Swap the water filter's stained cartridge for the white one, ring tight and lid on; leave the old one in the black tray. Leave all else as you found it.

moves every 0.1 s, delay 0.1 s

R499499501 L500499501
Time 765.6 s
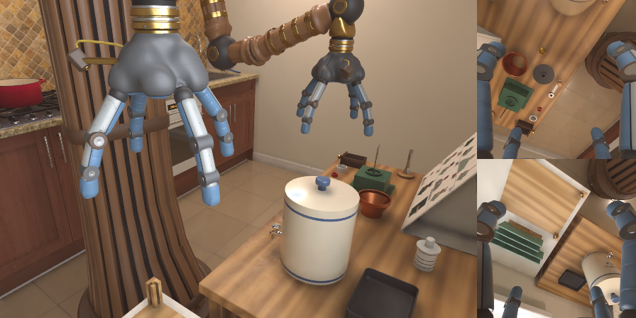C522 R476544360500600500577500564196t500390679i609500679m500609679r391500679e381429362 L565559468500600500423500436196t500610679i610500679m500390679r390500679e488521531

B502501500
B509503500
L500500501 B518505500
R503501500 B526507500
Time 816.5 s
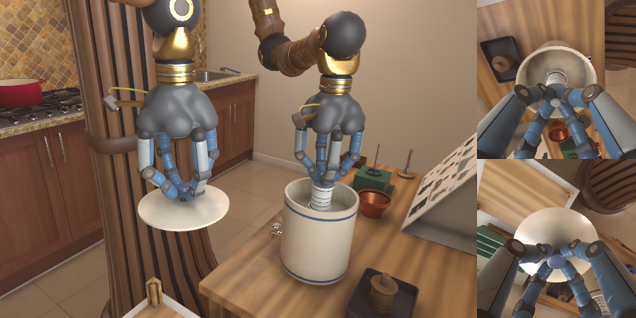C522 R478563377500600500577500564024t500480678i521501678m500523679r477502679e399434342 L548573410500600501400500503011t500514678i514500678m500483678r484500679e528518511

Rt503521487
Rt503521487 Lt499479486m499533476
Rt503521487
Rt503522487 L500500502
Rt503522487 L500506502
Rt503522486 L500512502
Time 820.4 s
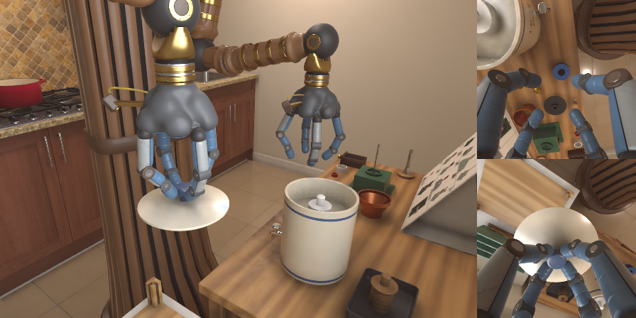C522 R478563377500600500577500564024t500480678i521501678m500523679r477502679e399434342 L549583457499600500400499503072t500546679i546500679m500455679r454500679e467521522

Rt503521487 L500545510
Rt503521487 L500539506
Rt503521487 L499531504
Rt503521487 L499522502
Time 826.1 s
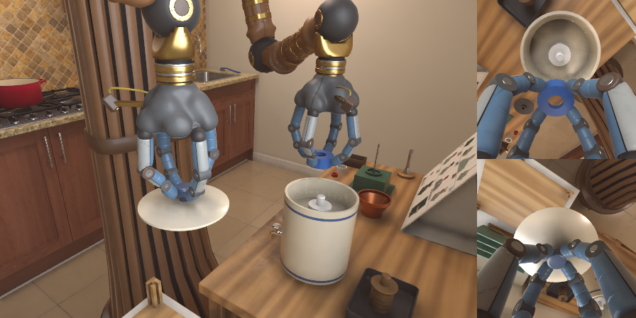C522 R478563377500600500577500564024t500480678i521501678m500523679r477502679e399434342 L548566423500600501439501421052t500534678i536500678m500463678r465500678e522521521

Rt503521487 L500507471499488500500
Rt503521487 L500513477499486500500
Rt503521487 L500520485498484500500
Rt503521487 L499519494498483500500e499500495
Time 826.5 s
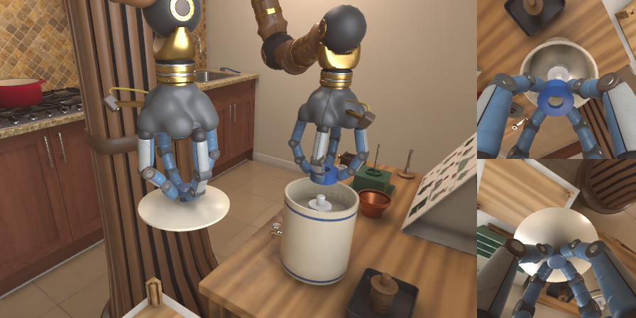C522 R478563377500600500577500564024t500480678i521501678m500523679r477502679e399434342 L548571411500600501456501410052t500534678i536500678m500463678r465500678e531518513

Rt503521487 L499514501499484500500
Rt503521487 L500507503499490500500
Rt503521487
Rt503521487
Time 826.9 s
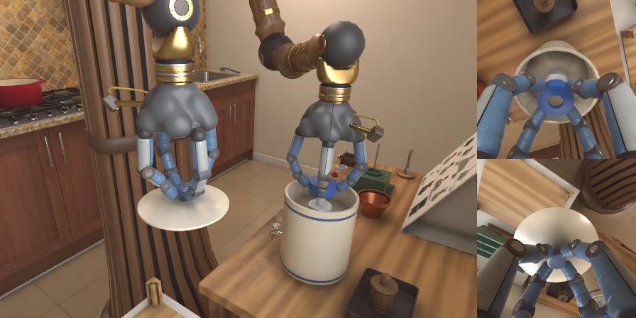C522 R478563377500600500577500564024t500480678i521501678m500523679r477502679e399434342 L548576410500600501474501404052t500534678i536500678m500463678r465500678e529518512

Rt503521487
Rt503521487 L500501502
Rt503521487 L500508502500497500500
Rt503521487 L500514502500494500500
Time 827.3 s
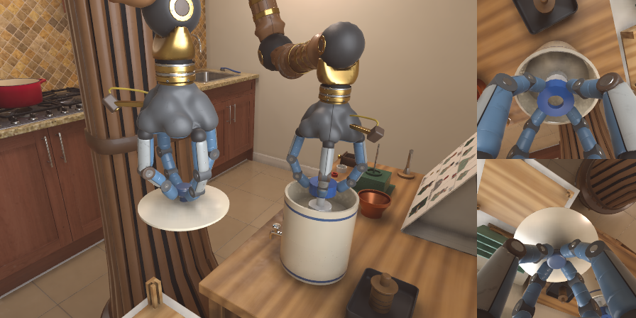C522 R478563377500600500577500564024t500480678i521501678m500523679r477502679e399434342 L548577410500600500474500403052t500534678i536500678m500463678r465500678e529518512

Rt503521487 L499514502500493500500
Rt503521487 L499512502499493500500
Rt503521487 L499506501
Rt503521487 L500501502
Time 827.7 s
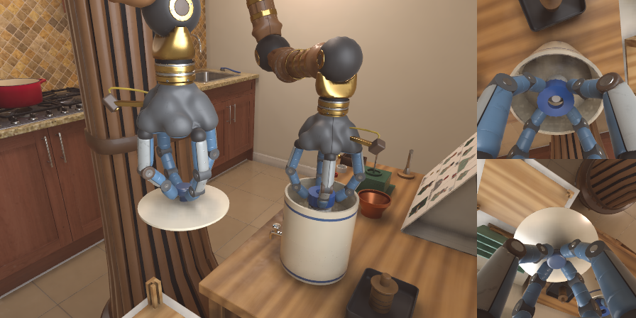C522 R478563377500600500577500564024t500480678i521501678m500523679r477502679e399434342 L548583410499600500484500401052t500534678i536500678m500463678r465500678e526519512

Rt503521487
Rt503521487
Rt503521487
Rt503521487 L500502502
Rt503521487 L500504502
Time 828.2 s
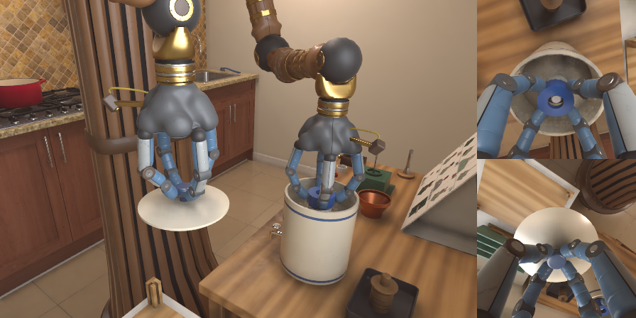C522 R478563377500600500577500564024t500480678i521501678m500523679r477502679e399434342 L548583410500600500484500401052t500534678i536500678m500463678r465500678e526519512

Rt504521487 L500505501
Rt504521487 L500505501
Rt504521487 L500504502
Rt504521487 L500504503
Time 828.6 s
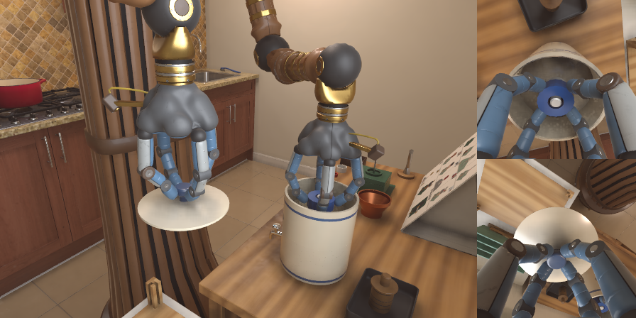C522 R478563377500600500577500564024t500480678i521501678m500523679r477502679e399434342 L548586410500600500484500401052t500534678i536500678m500463678r465500678e526519512

Rt504521487 L500505502
Rt504521487
Rt504521487 L500499502
Rt504521487
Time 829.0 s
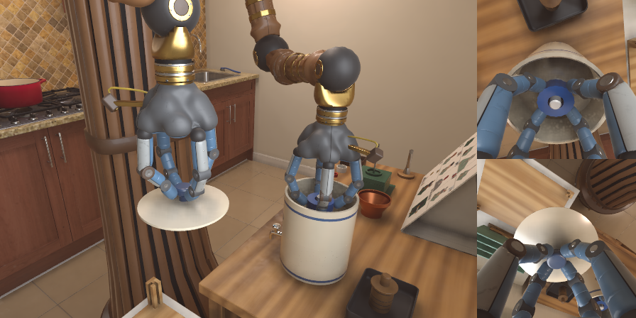C522 R477563377500600500577500564024t500480678i521501678m500523679r477502679e399434342 L548587410500600500484500401052t500534678i536500678m500463678r465500678e525519512

Rt504521487 L501500502
Rt504521487r532501479
Rt504521487
Rt504521487
Rt504521487
Rt504521487 L501500502500513500500
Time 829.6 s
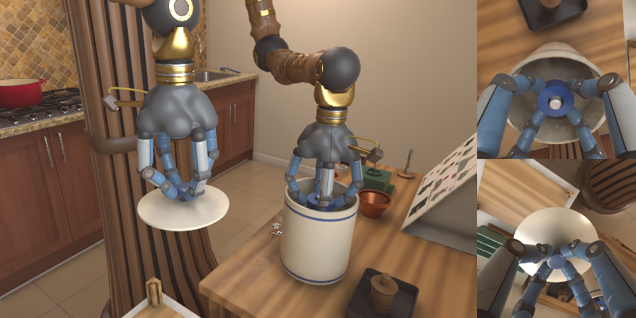C522 R478563377500600500577500564024t500480678i521501678m500523679r477502679e399434342 L548587410500600500484500401052t500534678i536500678m499463678r464500678e525519512

Rt504521487 L501500502500533500500
Rt504521487 L501500502500546499500e520494501
Rt504521487 L501500502500551499500
Rt504521487 L502500502500552500500m502532484r533498482e526491501
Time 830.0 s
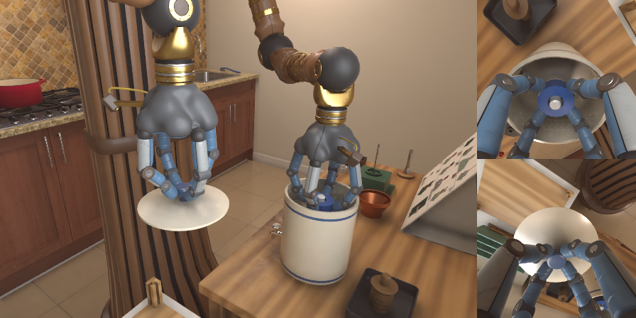C522 R478563377500600500577500564024t500480678i521501678m500523679r477502679e399434342 L548587410500600500429500430052t500534678i536499678m499463678r464501678e531518513

Rt504521487 L502500502500552501500
Rt504521487 L502500501500552500500e532487500
Rt504521487 L502500501500552500500
Rt504521487 L502500501500552500500e536482498
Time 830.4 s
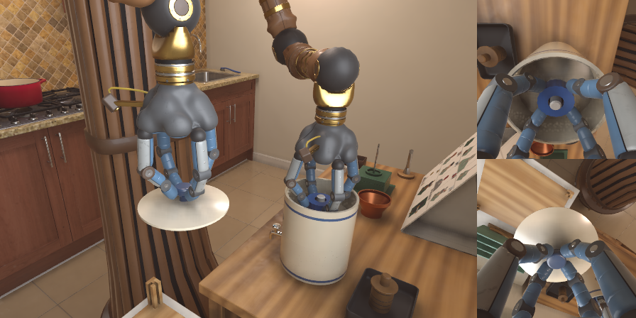C522 R478563377500600500577500564024t500480678i521501678m500523679r477502679e399434342 L548587410500600500400500492052t500535678i536500678m499463678r464500678e539515514

Rt504521487r532502479 L502500501500552500500
Rt504521487 L502500501500552501500e536478495
Rt504521487 L502500501500552501500
Rt504521487 L501500500499552501500e533476492
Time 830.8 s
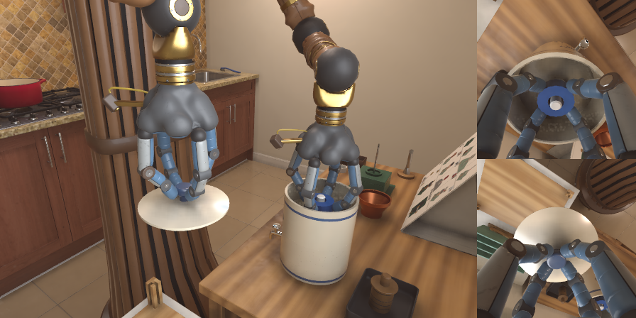C522 R478563377500600500577500564024t500480678i521501678m500523679r477502679e399434342 L548588410500600501425500566052t500535678i536500678m500463678r465500678e554507514

Rt504521487 L501500500499552501500
Rt504521487 L501500500500553500500
Rt504521487 L500500500500553500500e528472485
Rt504521487 L500500500500552501500
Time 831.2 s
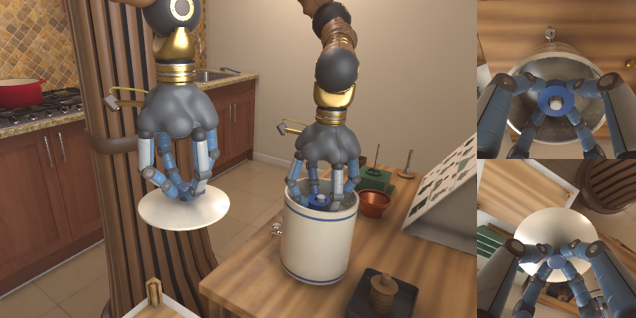C522 R478563377500600500577500564024t500480678i521501678m500523679r477502679e399434342 L548588410501600500506500600052t500535678i536500678m500463677r465500678e571493509

Rt504521487 L500500500500552501500
Rt504521487 L500500501500552500500e521472483
Rt504521487 L500500501500552500500
Rt504521487 L499500501500552501500
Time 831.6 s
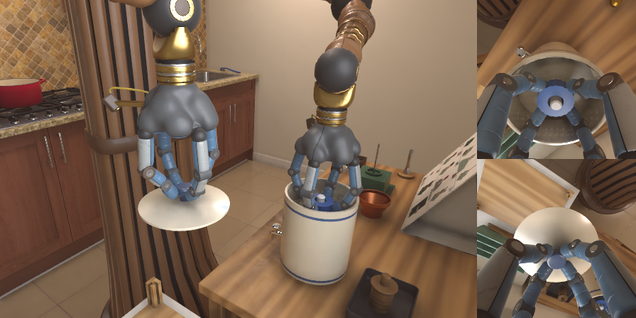C522 R478563377500600500577500564024t500480678i521501678m500523679r477502679e399434342 L548588410501600500576499565052t500535678i536500678m500463678r465500678e580481503

Rt504521487 L499500501500552501500e514473481
Rt504521487 L499500501500552501500
Rt504521487 L499500501500552501500
Rt504521487 L499500502500552500500
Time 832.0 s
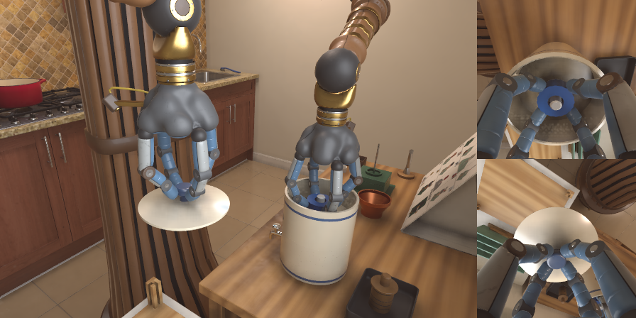C522 R478563377500600500577500564024t500480678i521501678m500523679r477502679e399433342 L548588410500600500600500500052t500535678i536500678m500463678r465500678e585472497

Rt504521487 L499500502500551500500e507476479
Rt504521487 L500500502500550500500t500488495i483500493m501517493r517499493
Rt504521487 L500500502500550500500t500499500i499500500m500501500r501500500
Rt504521487 L500499502500540501500t500501500i501500500m500499500r499500500
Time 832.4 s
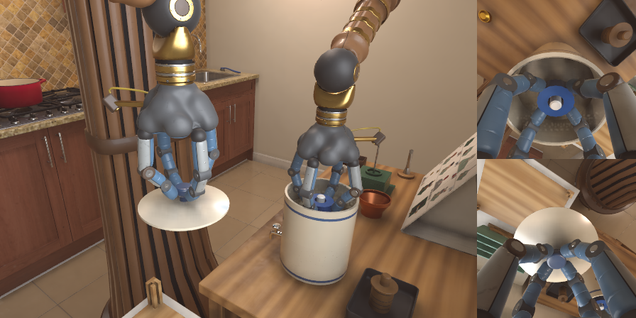C522 R478563377500600500577500564024t500480678i521501678m500523679r477502679e399434342 L548588410500600500563500422053t500535678i537500678m500462678r464500678e588460487

Rt504521487 L500499502500519501500t500502500i501500500m500499500r499500500
Rt504521487 L500499502500495500500t500502499i501500499m501499499r499500499
Rt504521487 L500499502500470500500t500502500i502500500m501498500r498499500e497511506
Rt504521487 L500499502500455500500t500502500i502500500m500498500
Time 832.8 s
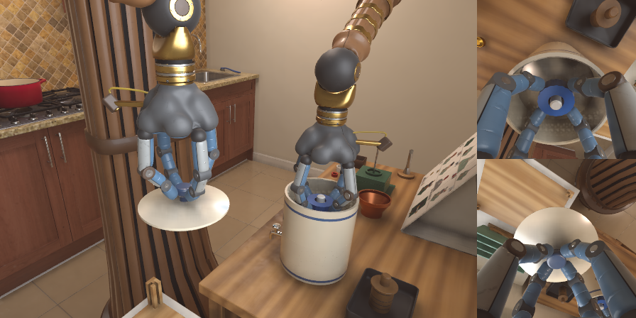C522 R478563377500600500577500564024t500480678i521501678m500523679r477502679e399434342 L548588410500600500559500419058t500538678i539500678m500460678r462500678e589458487

Rt504521487 L500499502500450500500t500501500i502500500r499500500
Rt504521487 L500499502500450500500t500501500i501500500m499500500r499500500
Rt504521487 L500499501500451500500t500501500m500501500e491522512
Rt504521487 L500499501500451499500t500502500m500500501r499500500
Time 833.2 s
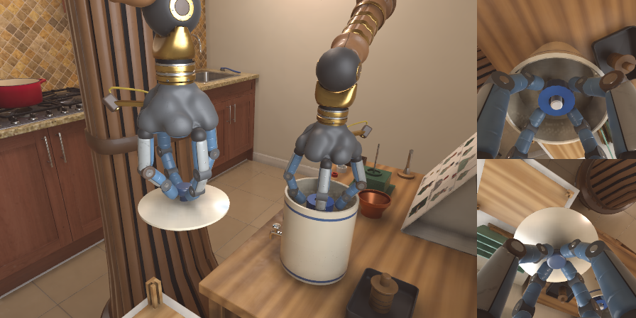C522 R478563377500600500577500564024t500480678i521501678m500523679r477502679e399434342 L548587410499600500599501483061t500539678i541500678m500459678r460500678e587468494

Rt504521487 L500500501500450499500r499500500
Rt504521487 L499500502500450500500i501500500
Rt504521487m495465476 L499499502500451500500r499500500e486523511
Rt504521487 L499499502500451499500i501500501m500499500
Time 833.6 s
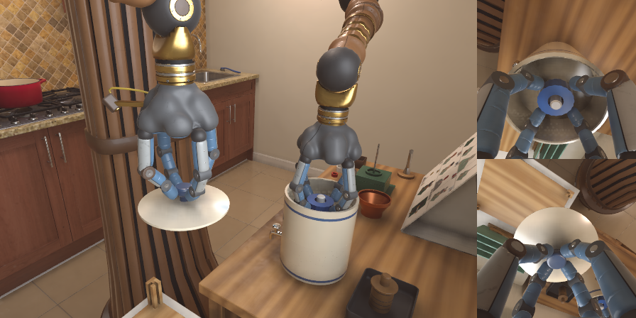C522 R478563377500600500577500564024t500480678i521501678m500523679r477502679e399434342 L548587410499600500582501557063t500541678i541500678m500459679r459500679e582479502

Rt504521487 L500500501500451499500
Rt504521487 L500500501500451500500e480525509
Rt504521487 L500499502500451500500
Rt504521487 L499499502500451499500
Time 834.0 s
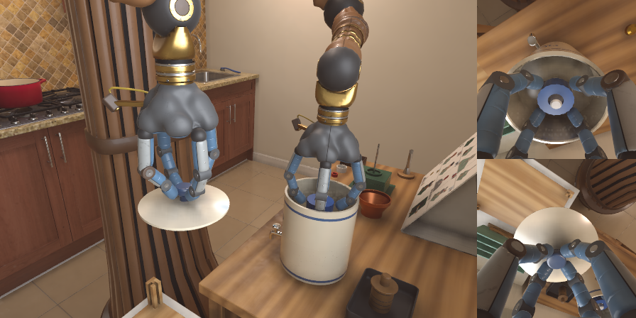C522 R478563377500600500577500564024t500480678i521501678m500523679r477502679e399434342 L548587410499600500519500598064t500541678i542500679m500458679r459500678e574489508

Rt504521487 L499500502500451499500r499501501e476523506
Rt504521487 L500500502500451500500
Rt504521487m496465476 L500499502500451500500
Rt504521487 L499499502500450499500r499500500e471521502
